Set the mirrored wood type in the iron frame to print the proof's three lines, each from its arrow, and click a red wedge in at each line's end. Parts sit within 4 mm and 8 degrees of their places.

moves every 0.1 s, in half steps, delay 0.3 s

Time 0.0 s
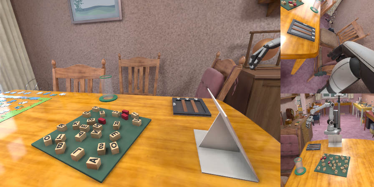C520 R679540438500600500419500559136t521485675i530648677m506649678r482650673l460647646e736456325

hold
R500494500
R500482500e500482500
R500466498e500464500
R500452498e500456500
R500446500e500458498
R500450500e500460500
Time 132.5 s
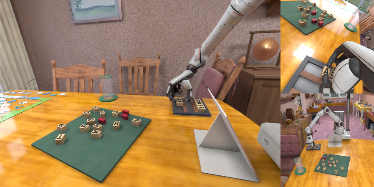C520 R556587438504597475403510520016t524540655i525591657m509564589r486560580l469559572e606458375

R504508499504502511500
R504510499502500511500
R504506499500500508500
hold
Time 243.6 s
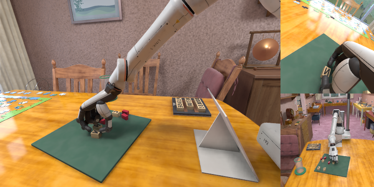C520 R450588370497598483403501524021t524536655i524596657m509562605r486557594l469556584e561463344

R502500500
hold
Rt500504500i500496500
R502498499500502500500t500505500i500495500
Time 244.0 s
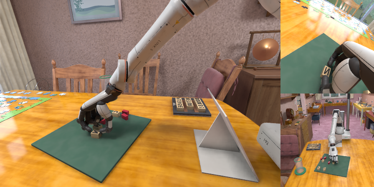C520 R450588371496598483403500524021t524536655i524596657m509562605r486557594l469556584e561463344

R500498498i501494500
Rt500503500i501494500
R502498500t500499499i500498499
Rt500505497i501494497m500500497r500500498l501500498
R502496500t501511495i502489494m500499495r500500496l501501496
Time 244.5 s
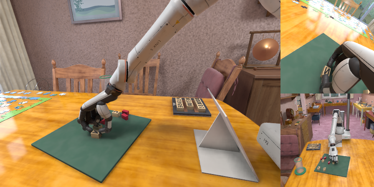C520 R450588371496598483403500525015t524540656i525591657m509562605r486557594l469556584e561463344

R502484500t502515494i503486493r500500496
R502470500m500500495r500500496l501501496
R506454501t502517493i503484493m500500495r500500496l501501497
R515446506i502484493m500500496r500500496l500501497
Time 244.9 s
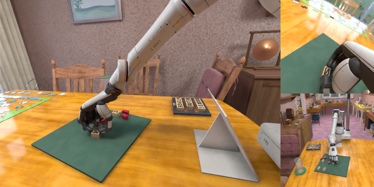C520 R450588371496598483403500525015t524539655i525591656m509561601r486557591l470557581e561463343

R536446514499498498500m500500496r499501496l500501497
R562456525m500500496r499501496l500501497
R588472537499498498500m500500496r500501496l500501497
R608484546499498498500m500501497r500501496l500501497
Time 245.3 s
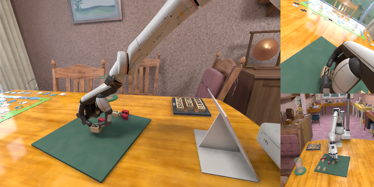C520 R452578372496598483403500525015t525539655i525590657m509561596r486558586l470558577e567457342

R618494550497498497500
R619498552497496495500m500502498r499502498
R621502553
R622502551497498495500
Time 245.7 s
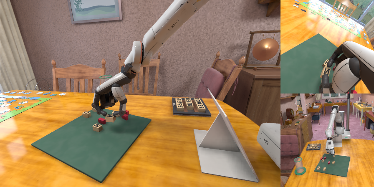C520 R472573380497598483403501524015t525539655i525590657m509562591r486559581l469559573e579449344

R624502551497498495500
R622500551497496495500
R624500551499496494500
R622500551499496494500
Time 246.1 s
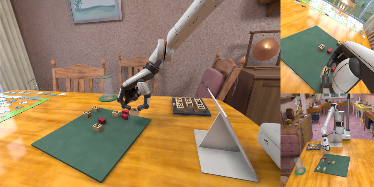C520 R500573393499598481403503522016t525539655i525590657m509563590r485560580l469560573e591444346

R622500551
R621502553497498495500
R622502551497496493500
R620502551497496493500
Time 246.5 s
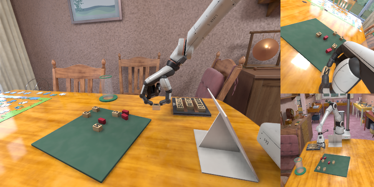C520 R526573404501598481402505520016t525539655i525590657m509563590r485560580l469560573e601442349

R617504552
R610514548499498496500
R590526537499496494500
R565536528
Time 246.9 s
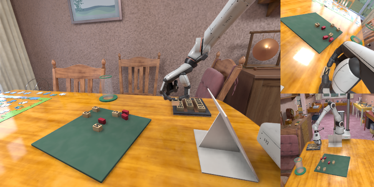C520 R549573414503598480402507519016t525539655i525590657m509563590r485560580l469560573e609442353

R538544515
R517544506
R506534501
R502520500500500498500
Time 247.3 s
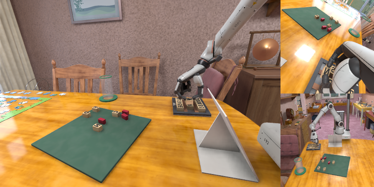C520 R566579422505598479402508517016t525539655i525590657m509563590r485560580l469560573e612446361

hold
hold
hold
hold
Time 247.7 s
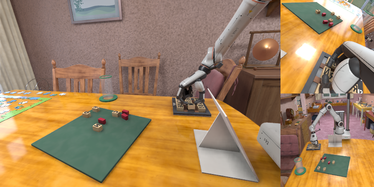C520 R567586422506598479402510517016t525539655i525590657m509563590r485560580l469560573e612448364

R500500498
R500504500500502500500
R500508500500504500500
R498506501
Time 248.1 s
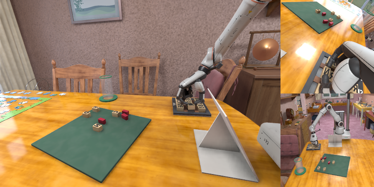C520 R567586422506598479402510517016t525539655i525590657m509563590r485560580l469560573e612448364

R498502500
R500502500501500504500
R502506499502500509500
R504508499502500511500
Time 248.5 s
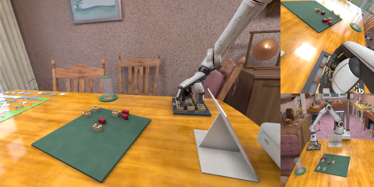C520 R567587423506598479402510519016t525539655i525590657m509563590r485560580l469560573e612449365

R506510499502500511500
R504508499502500509500
hold
hold
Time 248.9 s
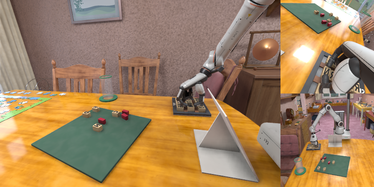C520 R567589423499598480402503519016t525539655i525590657m509563590r485560580l469560573e613450367

Rt501516494i503486494r500501499
Rt500508497i501493497r500501500
Rt500499500i499500500r500499500
R500498498i499501500r500499500
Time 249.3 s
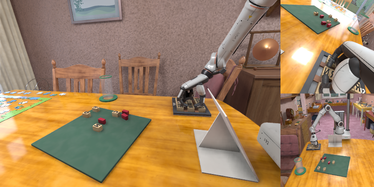C520 R567589423497598480402501519016t525539655i525590657m509563590r486560580l469560572e614450367

Rt500498500i500502500
Rt500497500i500503500
R500496498i499505500m500499506r500500504l501497503
R500486500t499499500m500499507r500500505
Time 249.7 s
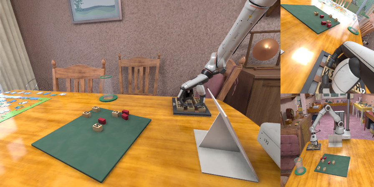C520 R567589423497598480402501519018t525538655i524591657m509563590r486560580l469560572e614450367

R496474499500502500500m500499507r500500505l501497504
R482460506500510500500m500499507r500500505l501498504
R464454512500520500500t500501500m500500507r500501505l500499506
R435456522500532500500m500500506r500500503l500500505
